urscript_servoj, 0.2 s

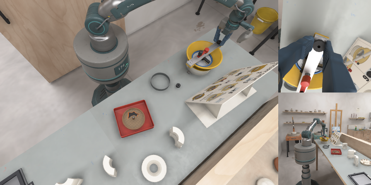R joints -34 55 58 0 67 136, 627 403 148, 0 1 -100, 98 -22 0, 26. Torso joints 258. Base. Camera 640 -478 928, -26 36 -90, 82 58 0
servoj([-0.5928, 0.9526, 1.0162, 0.0060, 1.1610, 2.3812])
rq_move(182)
set_torso([0.258])
set_base([0.000, 0.000, 0.0000])

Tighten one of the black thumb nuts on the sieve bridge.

servoj([-0.5875, 0.9414, 1.0402, 0.0089, 1.1522, 2.8632])
rq_move(153)
set_base([0.000, 0.000, -0.0001])
